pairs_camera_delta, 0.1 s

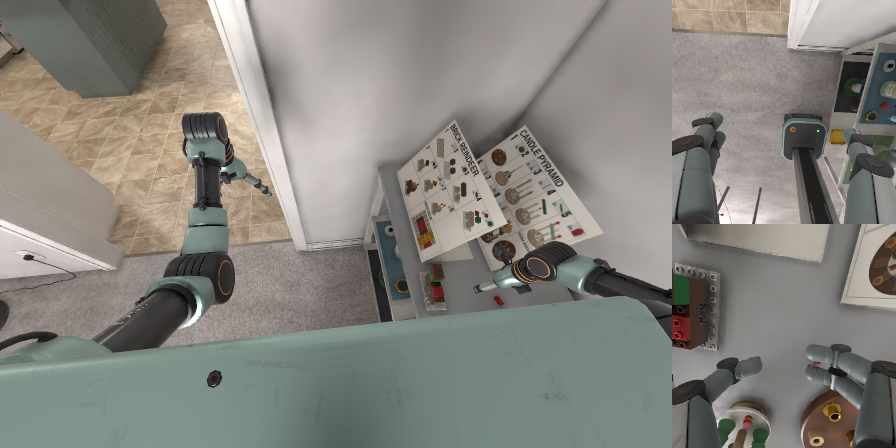R 467 189 731, 0 47 89, 96 -25 13, 42, tips 0 -30 130, 12 29 131, -12 28 130. L -280 -88 723, 0 50 87, 99 -9 5, 126, tips 0 75 145, 12 -74 147, -12 -74 147. Base. Camera 817, 0 -49 -87

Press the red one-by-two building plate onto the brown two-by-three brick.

R: position x=+49 y=+22 z=+6 rotation rx=-1.3 ry=-2.6 rz=-4.3 grip=-1 thumb thumb_x=+0 thumb_y=+0 thumb_z=+0 index index_x=+0 index_y=+0 index_z=+0 middle middle_x=+0 middle_y=-1 middle_z=+0 | L: position x=+0 y=+0 z=+0 rotation rx=+0.1 ry=+0.0 rz=+0.0 | base forward=+0 left=+0 turn_left=+0.0
